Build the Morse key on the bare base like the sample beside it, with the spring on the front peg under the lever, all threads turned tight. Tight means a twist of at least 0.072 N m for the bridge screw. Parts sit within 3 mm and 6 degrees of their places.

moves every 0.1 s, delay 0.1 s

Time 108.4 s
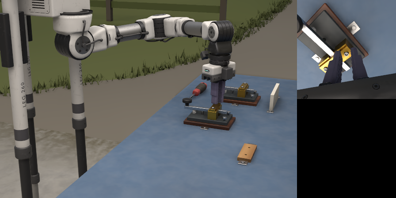C519 R555623595500600500577500564017e510573674

R500500500500476500500
R500500500500454500500e500499500
R500500500500441500500
R500500500500438500500
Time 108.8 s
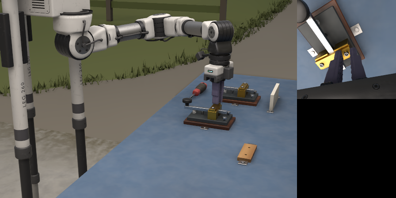C519 R555623595500600500553500585014e510572674

R500500500500437499500
R500500500500437499500
R500500501500437500500
R500500501500437500500
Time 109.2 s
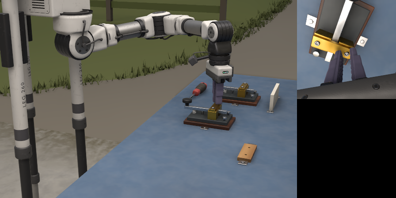C519 R555623595501600500468500595014e510570674

R500500500499437500500e499497501
R500499499499437500500
R500500500500437500500
R500500500500437500500
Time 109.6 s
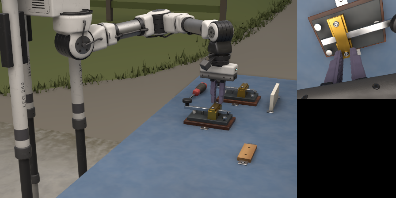C519 R555623595500600500411500545014e510568674

R500500500500437499500
R500500500500437499500
R500500500500437500500e499494500
R500500500499437500500
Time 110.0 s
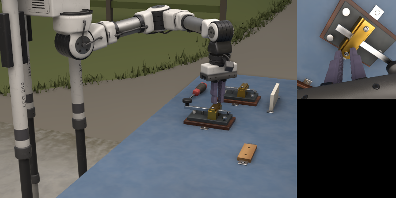C519 R555623595500600500414501449014e509564674

R500500500499437499500
R500500500500437499500
R500499500500437500500
R500500500500437500500
